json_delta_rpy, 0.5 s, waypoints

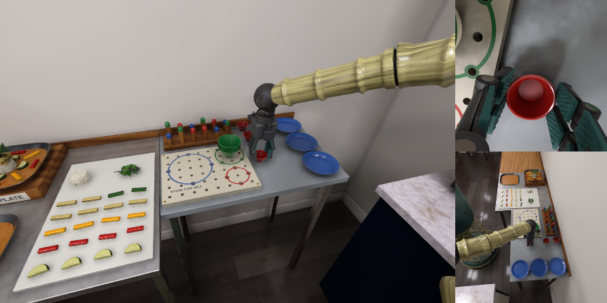R 763 -178 22, 0 0 -100, 18 -98 0, 52. Base. Head -4 39. Camera 136 -7 546, 78 -5 -63, -7 -100 0

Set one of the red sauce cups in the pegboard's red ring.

{"arm": {"position": {"x": -18.0, "y": 18.6, "z": 33.5}, "grip": 0.42}}
